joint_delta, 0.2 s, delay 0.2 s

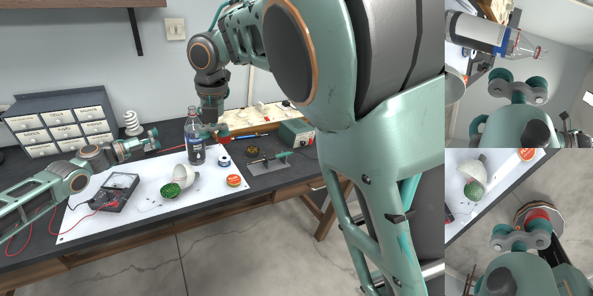R joints 157 -17 -15 87 -51 -64 -115, 537 -158 278, 1 -2 -100, -42 -91 1, 0. L joints 90 23 79 65 -11 -30 6, 732 -25 177, 29 -96 -3, 4 -2 100, 40. Torso joints 496. Camera 132 -30 550, 75 -28 -59, -35 -94 0

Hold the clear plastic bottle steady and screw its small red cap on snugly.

R535502475531450495416500 L446435505406457477473500
